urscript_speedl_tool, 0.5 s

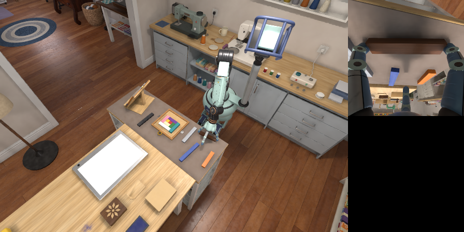R 244 1234 757, -20 92 -35, 52 -20 -83, 142, tips 0 -87 144, 76 46 143, -72 42 145. Base. Camera 2126, 0 79 62, 100 0 0

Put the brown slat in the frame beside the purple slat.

speedl(in_tool([-0.024, 0.002, -0.057, 0.04, 0.06, 0.00]), a=5)
rq_move(14)
set_thumb([0.000, 0.023, 0.011])
set_index([-0.015, -0.012, 0.009])
set_middle([0.021, -0.013, 0.012])
set_base([0.000, 0.000, 0.000])
